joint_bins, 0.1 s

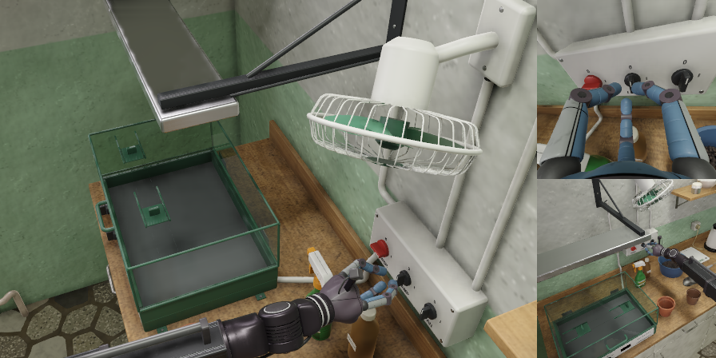R joints -41 153 160 53 -17 77, 752 697 1125, 56 81 -18, 55 -52 -65, 19, tips 0 -17 146, 15 9 147, -16 9 147. Torso joints 689. Camera 804 -13 1990, -29 69 -66, 92 38 0

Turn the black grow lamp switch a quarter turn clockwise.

128 129 128 128 127 96 34 128 128 128 128 128 128 128 128 128 129
